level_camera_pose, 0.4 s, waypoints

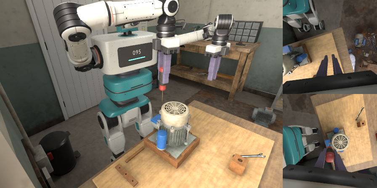R 83 262 593, -1 100 0, 34 0 -94, 28. L 354 327 746, 0 100 0, 81 0 58, 18. Base. Camera 597, -1 49 87, 100 2 0
R521565398499600500534500406028 L589582437500600500581500558018 B500500500

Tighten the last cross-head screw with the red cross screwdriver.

R521566399500600500593500463000 L588582436499600500582500558018
